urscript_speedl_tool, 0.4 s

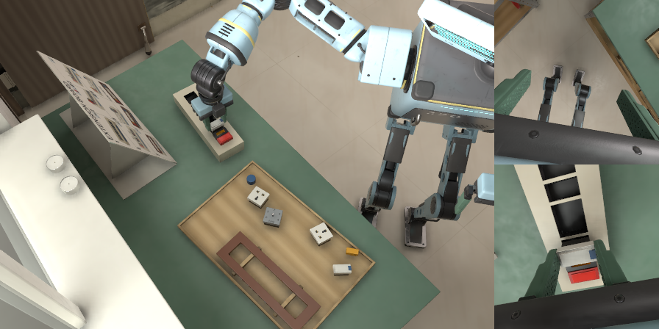R -144 1124 844, -1 100 1, 84 0 55, 44. L 487 944 441, 0 100 0, -97 0 23, 110. Base. Camera 1204, -4 85 52, 100 4 0

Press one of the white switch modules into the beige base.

speedl(in_tool([0.000, -0.001, 0.048, 0.00, 0.00, 0.00]), a=5) # right
rq_move(175) # right
speedl(in_tool([0.000, 0.000, 0.000, 0.00, 0.00, 0.00]), a=5) # left
rq_move(0) # left
set_base([0.000, 0.000, 0.000])
